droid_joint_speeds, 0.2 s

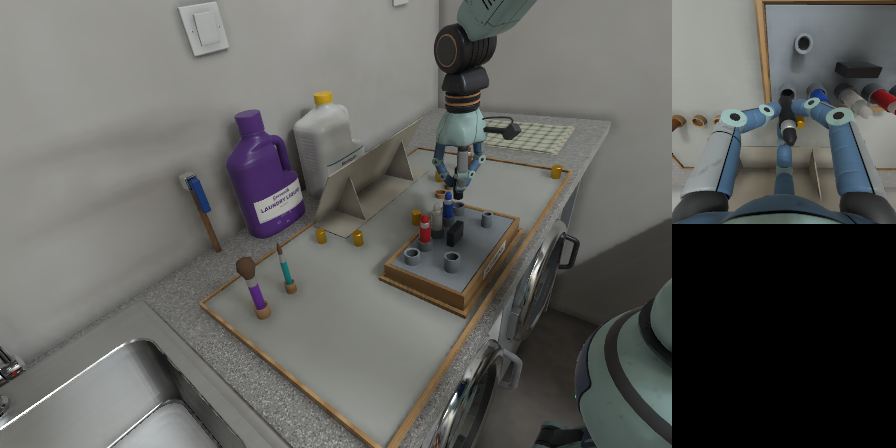R joints 22 10 118 3 46 -84, 365 -146 120, -1 0 -100, 50 87 -1, 15, tips 0 -12 147, 16 9 146, -13 8 146. Torso joints 296. Base. Camera 96 469 475, 61 -58 -55, -75 -65 -15

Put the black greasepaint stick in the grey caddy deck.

[-0.05, -0.01, 0.08, 0.00, -0.08, 0.05, 1.00, 0.000, 0.000, 0.000, 0.002, 0.003, 0.005, -0.003, 0.002, 0.005, 0.000, 0.000, 0.000, 0.00]
